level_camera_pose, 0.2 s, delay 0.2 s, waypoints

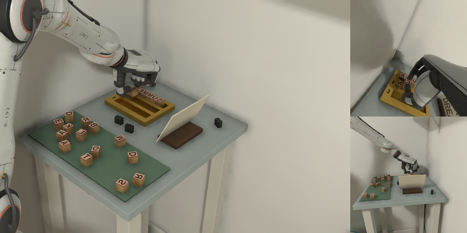R -85 720 1214, 1 98 21, 67 -16 73, 7, tips 25 47 154, 25 86 157, 9 64 89, -14 60 80, -31 59 72. Camera 769, 3 55 83, 100 -6 0
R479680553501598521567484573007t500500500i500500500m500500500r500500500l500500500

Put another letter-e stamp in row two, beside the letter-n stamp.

R479684553501598521567483572000t501505498i501495498l501499500
